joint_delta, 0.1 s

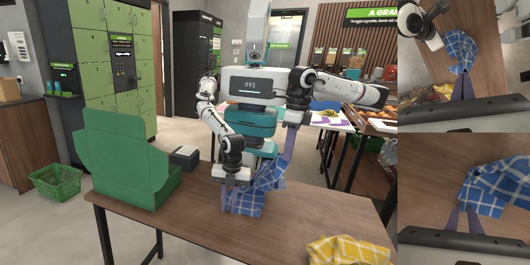R joints 81 -13 -101 33 92 -77 34, 559 49 14, 0 0 -100, -22 98 0, 23. L joints 96 42 -80 94 96 -103 136, 481 214 228, 0 0 -100, -99 12 0, 2. Torso joints 403. Base. Camera 1186 205 558, -85 -38 -36, -42 91 2

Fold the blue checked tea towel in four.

R497497498492498498501494 L500500500499500500500499 B500500500
